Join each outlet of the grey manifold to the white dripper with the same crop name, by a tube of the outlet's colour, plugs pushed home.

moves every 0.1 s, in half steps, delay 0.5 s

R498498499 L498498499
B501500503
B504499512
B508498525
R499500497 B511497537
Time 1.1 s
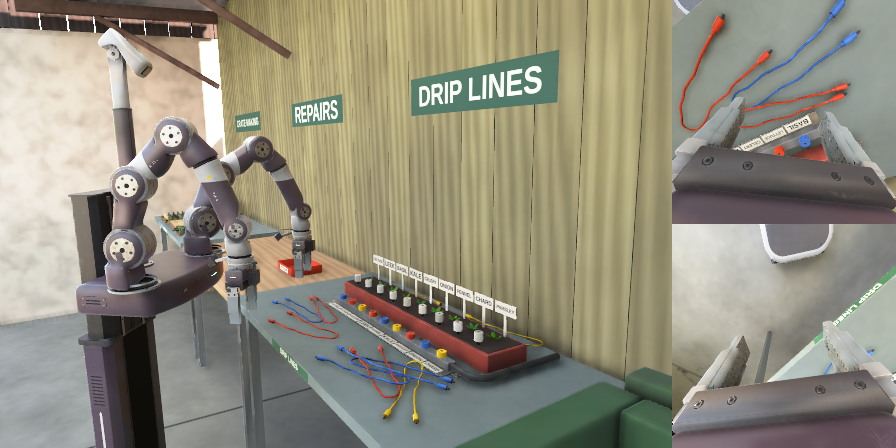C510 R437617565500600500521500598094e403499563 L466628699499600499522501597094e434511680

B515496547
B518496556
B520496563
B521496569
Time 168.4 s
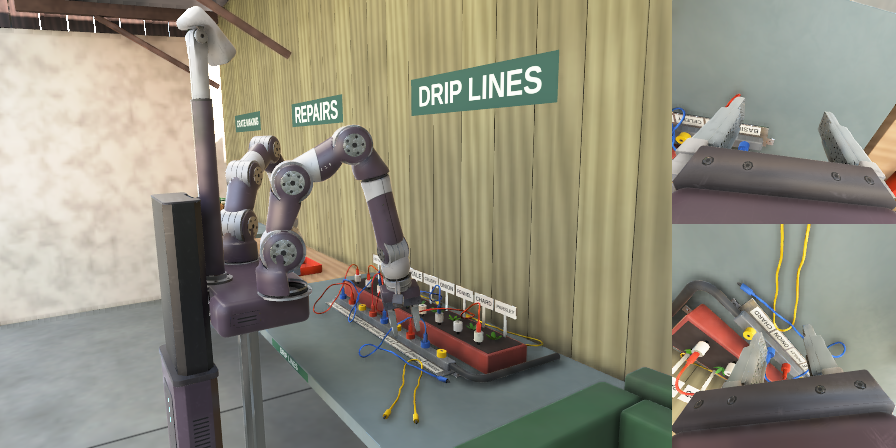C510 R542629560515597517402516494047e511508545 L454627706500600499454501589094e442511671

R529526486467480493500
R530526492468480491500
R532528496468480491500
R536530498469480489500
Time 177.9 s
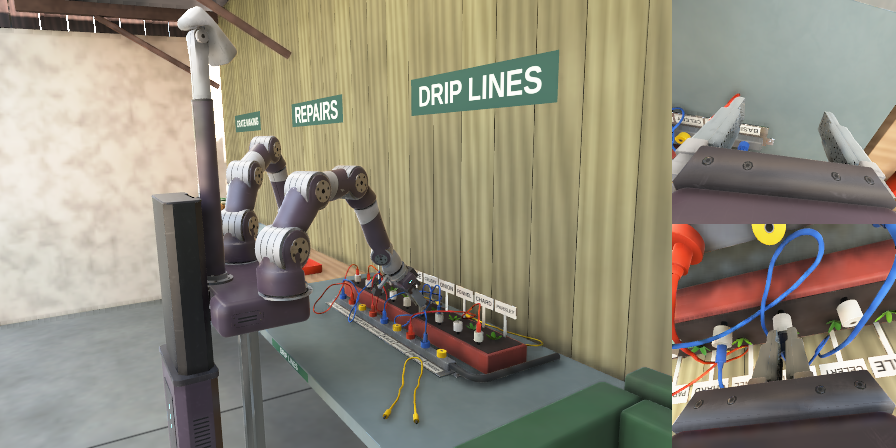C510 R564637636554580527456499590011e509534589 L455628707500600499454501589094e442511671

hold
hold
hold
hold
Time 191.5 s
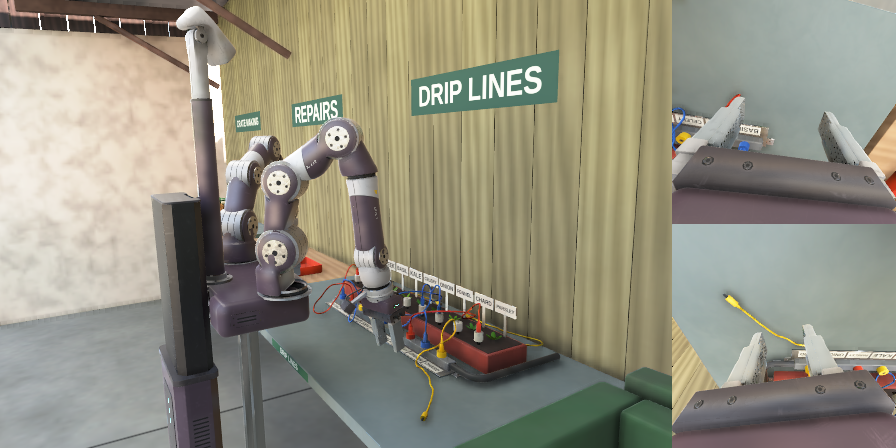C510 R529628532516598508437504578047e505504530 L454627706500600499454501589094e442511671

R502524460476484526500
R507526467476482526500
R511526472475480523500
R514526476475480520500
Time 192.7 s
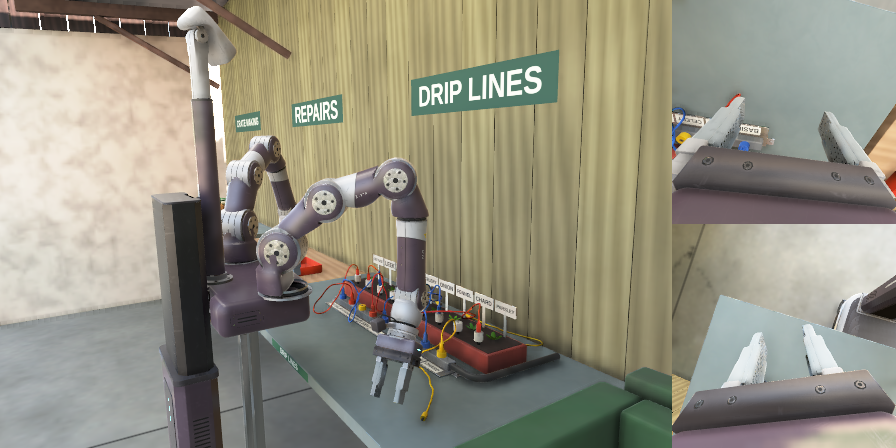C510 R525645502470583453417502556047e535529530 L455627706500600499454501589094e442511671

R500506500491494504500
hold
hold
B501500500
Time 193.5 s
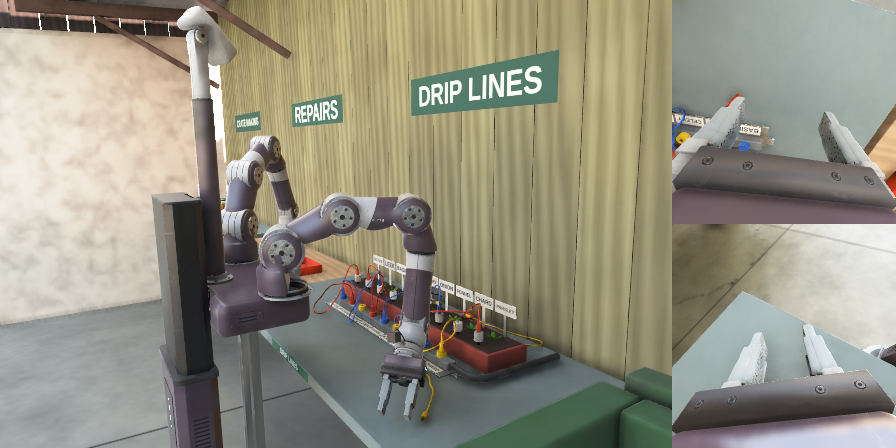C510 R528653501470561426407499538047e544549543 L455627706500600499454501589094e442511671

B534502500
B520501500
hold
hold
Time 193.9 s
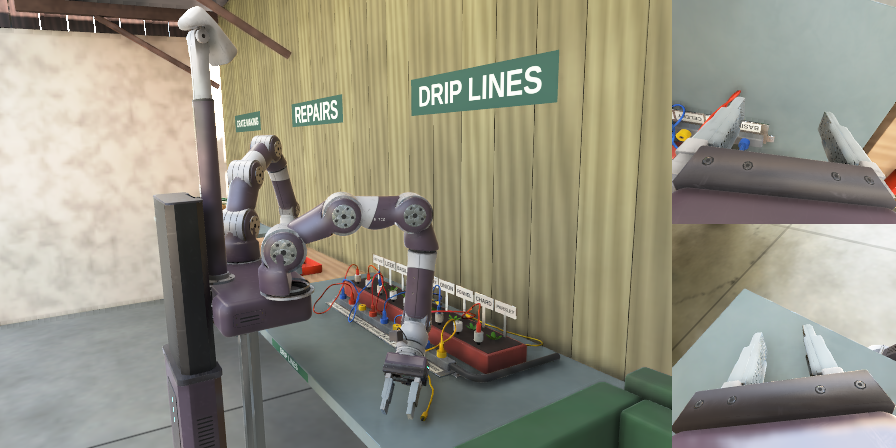C510 R531653502470561427407500538047e548549545 L457627708500600499454501589094e446511673

hold
hold
hold
hold
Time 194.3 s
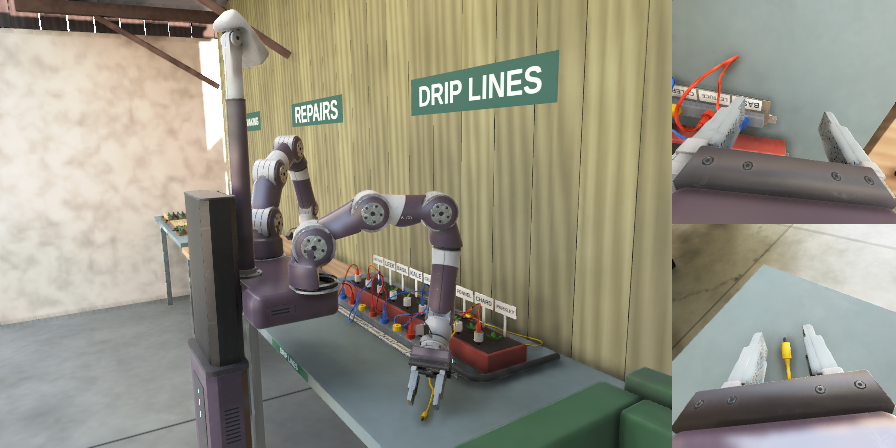C510 R546653511469560426407499538047e560549552 L473628717499600498454501589094e458511681

hold
hold
R502508501495502501478 L497498498
R508518507488504505500
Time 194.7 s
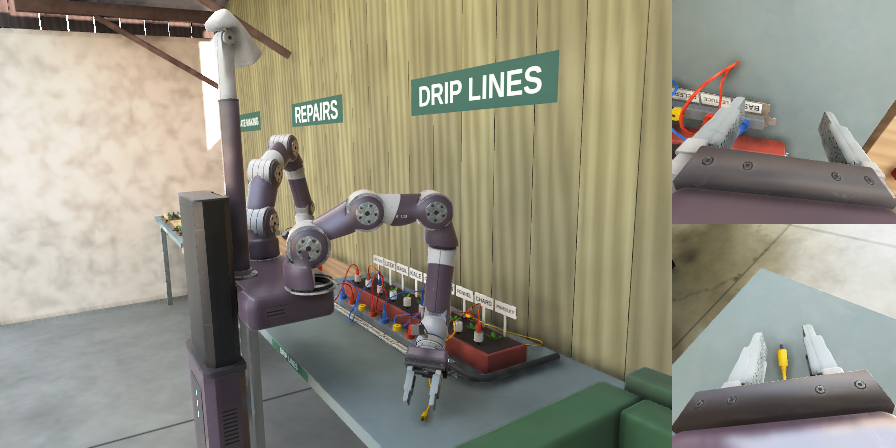C510 R543653510470561427407500538047e559549552 L470627715500600499454501589094e458511680

R508524507491504504500
R503524502495502501500
R500520500497500501500
R498514499
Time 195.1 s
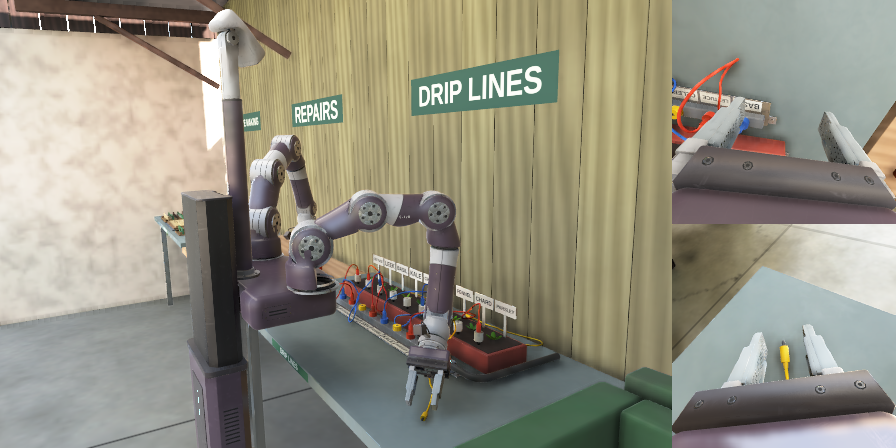C510 R544653510470561427407499538047e560549552 L471627716500600499454501589094e458511680

R497508498
hold
hold
R498504499503500499475
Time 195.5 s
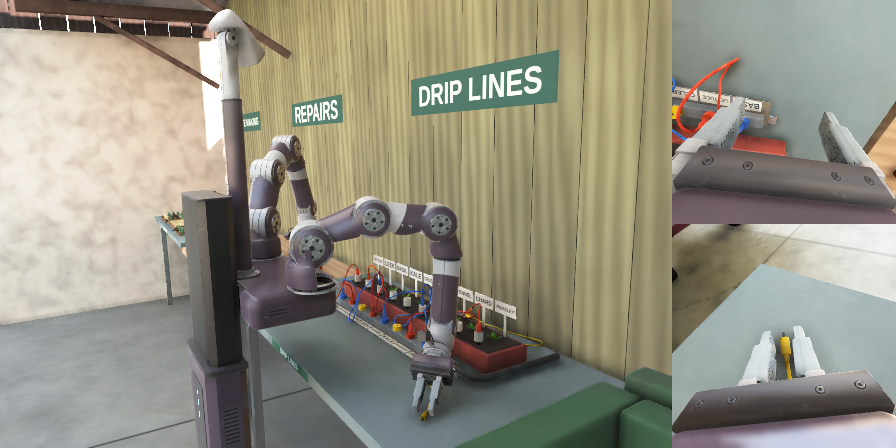C510 R546658511466555424409500540025e561558555 L471628716499600499454501589094e458511681

hold
R498504496500500500500
hold
hold
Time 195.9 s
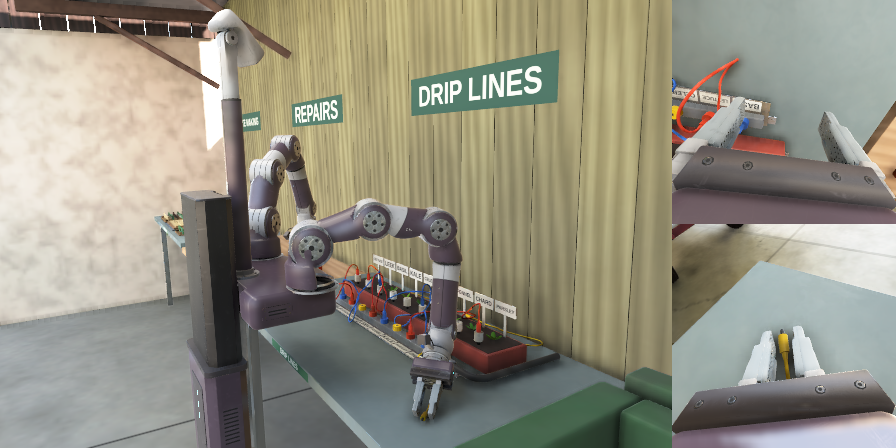C510 R546660511466554423408500540025e561560555 L471628716500600499454501589094e458511681

hold
R498478499508510498500
R497452501514520496500
R498432503518526497500
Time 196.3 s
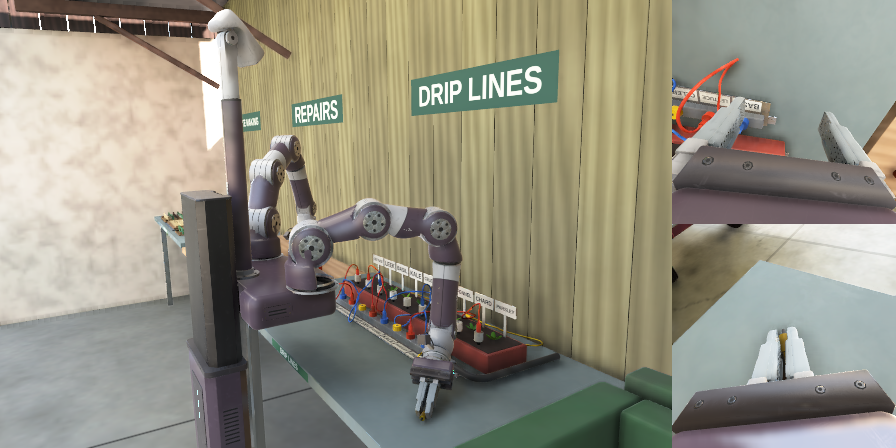C510 R546660512466554423408500540011e561560555 L471628716500600499454501589094e458511681

R499422511519528495500
R499418518521530491500
R502420524522530490500
R505422531523528488500
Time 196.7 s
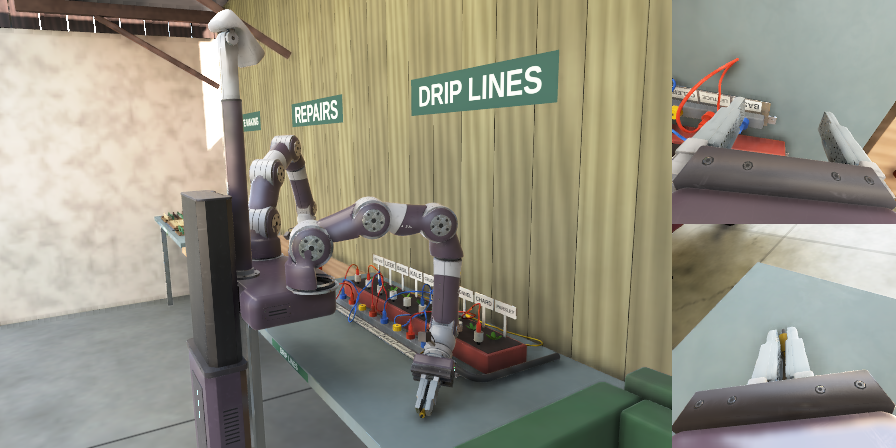C510 R546656512463557427411499545011e561557554 L471628716500600499454501589094e458511681

R508424539522526485500
R510428547523526483500
R512432555523524481500
R519438564522520478500
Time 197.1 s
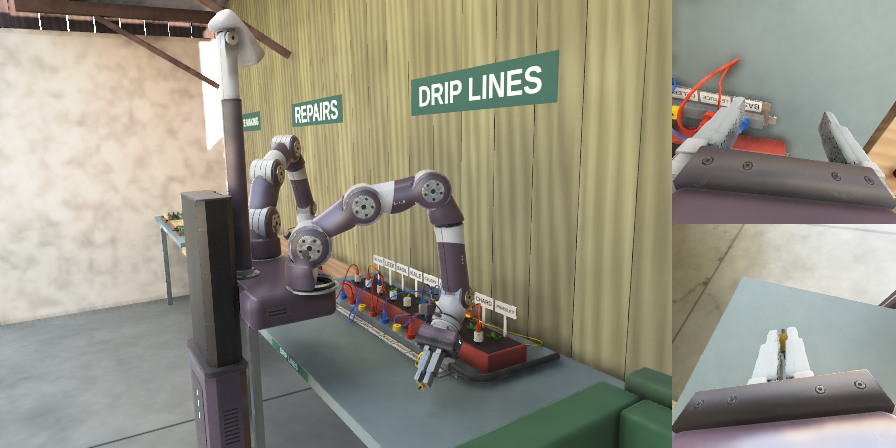C510 R546640515454570446421496562011e556536547 L471628716500600499454501589094e458511680

R525442574522516473500
R528450583521514471500
R533458588521510471500
R538468591520506470500
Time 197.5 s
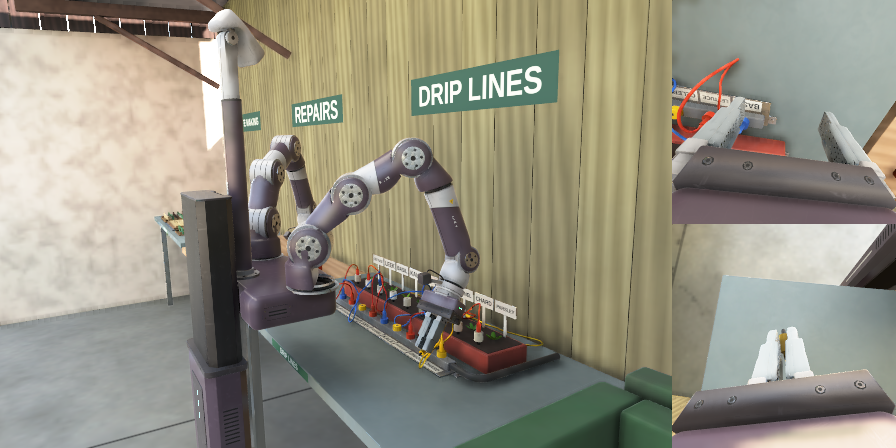C510 R548624524455583467434493575011e545516544 L471628716500600499454501589094e458511681

R542478596517504466500
R546488598516502463500
R548498597516500463500
R549508595515500465500
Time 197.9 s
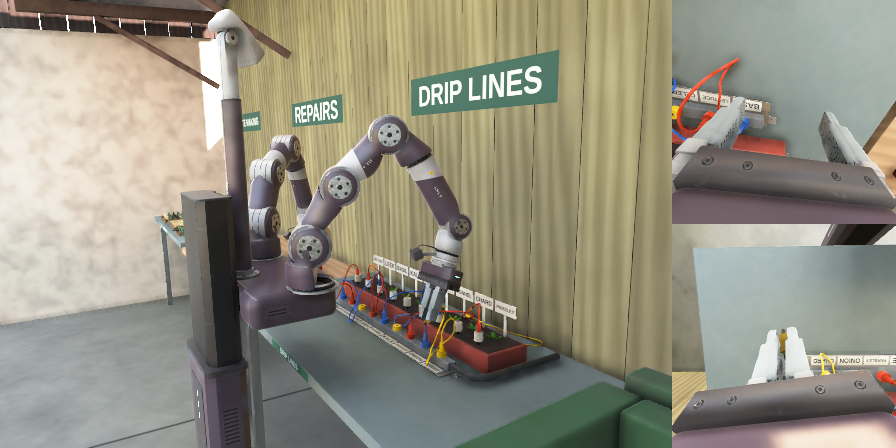C510 R554612541471594485441494581011e532503548 L471628716500600499454501589094e458511680

R550516593515500462500
R550526586516502463500
R547536580520504465500
R542544572522506466500
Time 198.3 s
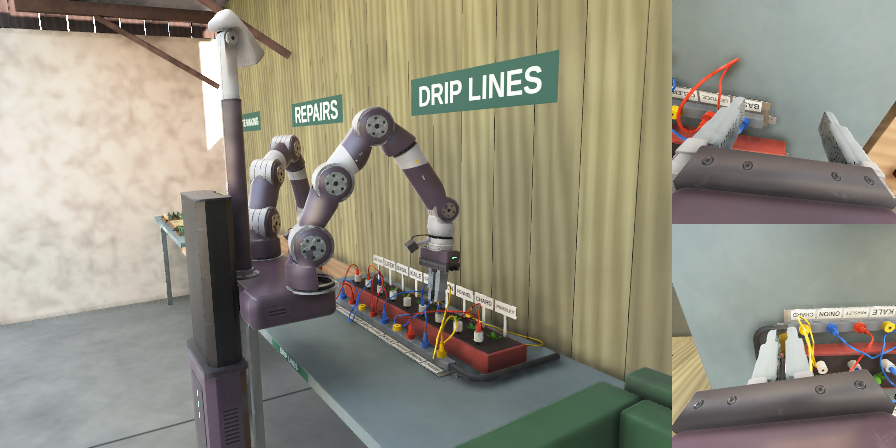C510 R564609563495600497442500582011e524498555 L471628716500600499454501589094e458511681

R537552560522508469500
R530560547522510469500
R524562539523512472500
R514554524522510478500
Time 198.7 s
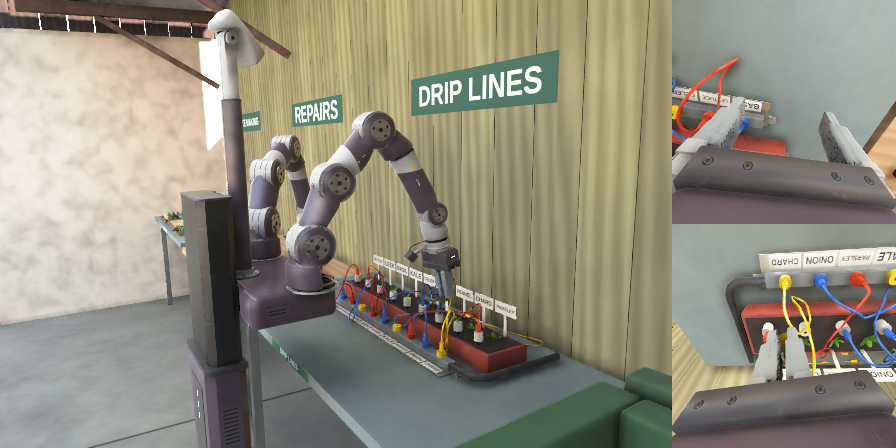C510 R575614582521597507444506583011e525500562 L471628716500600499454501589094e458511680

R505542512516508484500
R501522503510504490500
R498506499
hold
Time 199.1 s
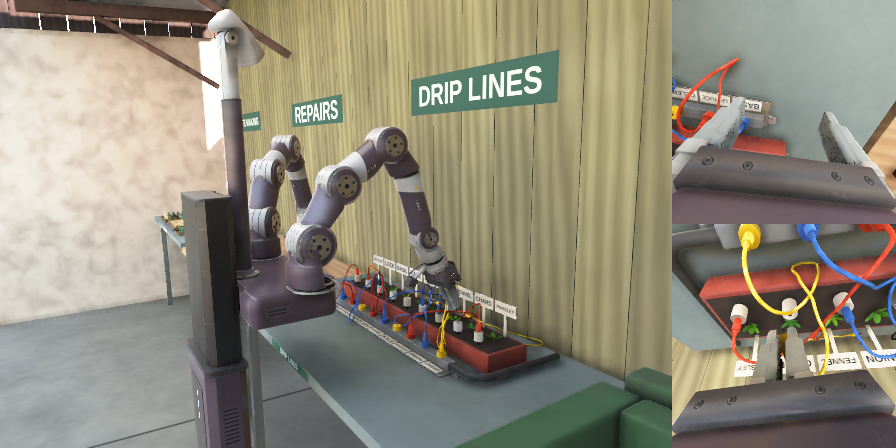C510 R583626595543588520451505587011e533510570 L471628716500600499454501589094e458511680

hold
R498498499502500508500
R497498498505500515500
R498500496503500511500
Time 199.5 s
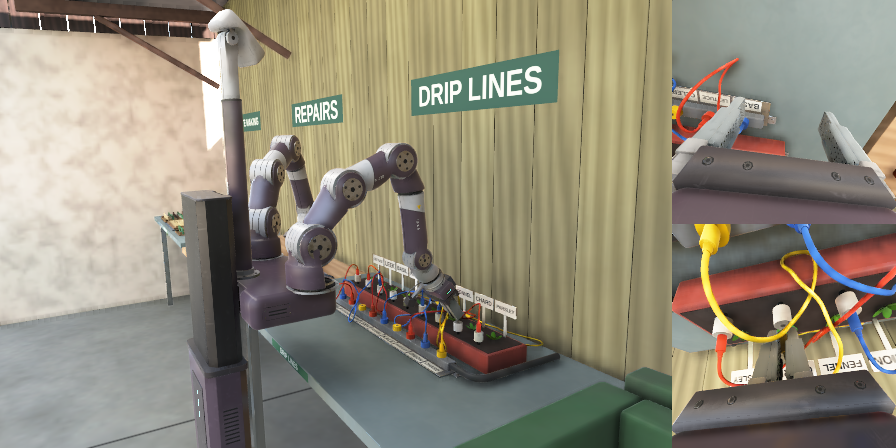C510 R585633597553581526456500590011e539520574 L471628716500600499454501589094e458511680

hold
R499502497
R498506499
R498510499
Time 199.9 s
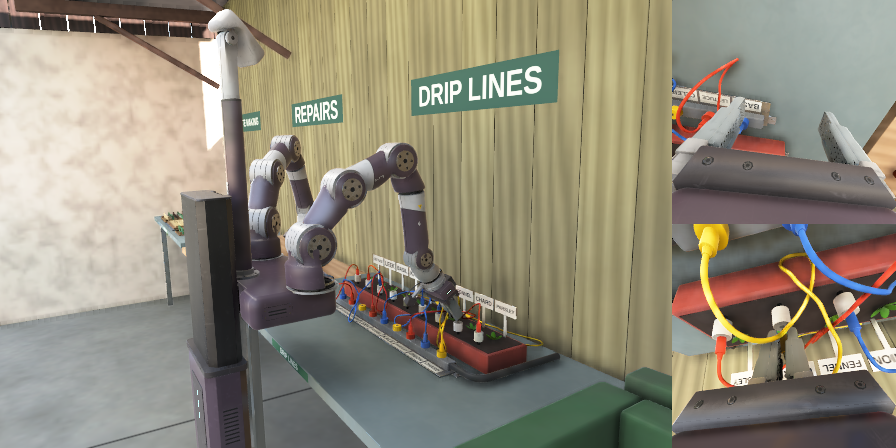C510 R584633597550582527456497590011e539519574 L471628716500600499454501589094e458511680

R498512496499500502500
hold
hold
R495508497
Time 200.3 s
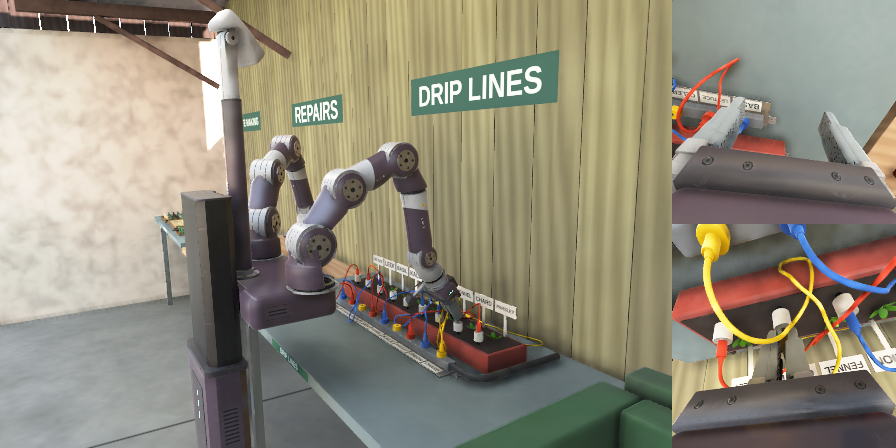C510 R584634597547584528456495590011e540519573 L471628716500600499454501589094e458511680

hold
R495508497
R495514497500500504500
R495520497
R495524497497500505500
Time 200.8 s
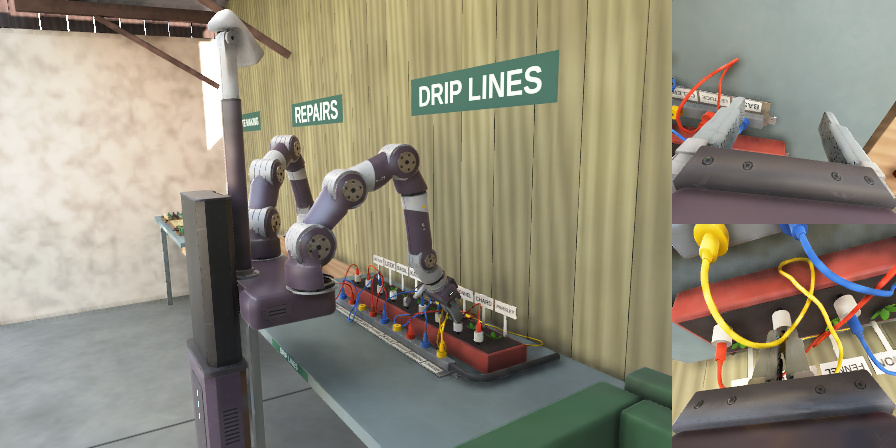C510 R584635597547584528456496590011e541520573 L471628716500600499454501589094e458511681

R495528497496500507500
R495528497
hold
hold
R497512498499500506500
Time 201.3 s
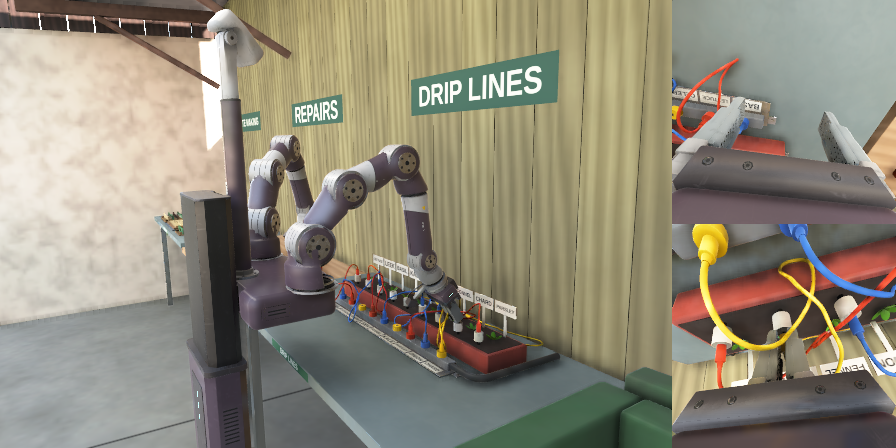C510 R584636597548583528456495590011e541521573 L470628716500600499454501589094e458511681

R498502499501500503500
R498498499
R500496500
R500498500
R498500499500500500521
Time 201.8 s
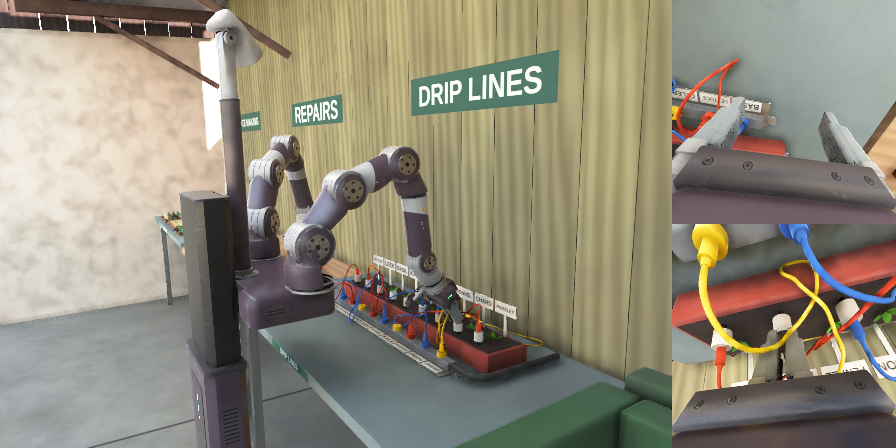C510 R584637597548583527456496590011e542522574 L470628716500600499454501589094e458511681

hold
R499500497502500501500
R499498497
hold
